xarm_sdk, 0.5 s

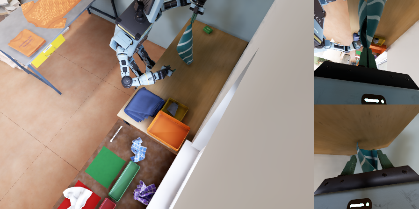R 480 -91 135, 8 83 -54, -99 10 0, 61. L 520 135 549, -5 -57 -82, 100 -3 -4, 2. Base. Camera 960 -1039 1725, -23 32 -92, 85 53 -3
right.set_servo_cartesian([480.2, -90.8, 134.8, 179.6, 57.0, -96.2])
right.set_gripper_position(475)
left.set_servo_cartesian([520.3, 135.0, 549.4, -177.3, 34.5, 89.9])
left.set_gripper_position(16)
base.move(0.0, 0.0, 0.0)

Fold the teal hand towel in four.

left.set_servo_cartesian([520.0, 135.0, 549.4, -177.3, 34.5, 89.8])
left.set_gripper_position(0)
